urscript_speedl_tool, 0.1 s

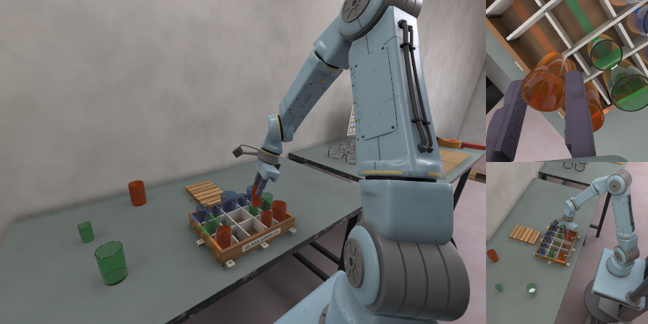R 44 311 611, -33 94 -7, -20 0 98, 32. Base. Camera 476, 0 35 94, 100 -1 0

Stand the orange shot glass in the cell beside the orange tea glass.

speedl(in_tool([0.161, -0.131, 0.080, 0.10, 0.02, -0.20]), a=5)
rq_move(255)
set_base([0.000, 0.000, 0.00])
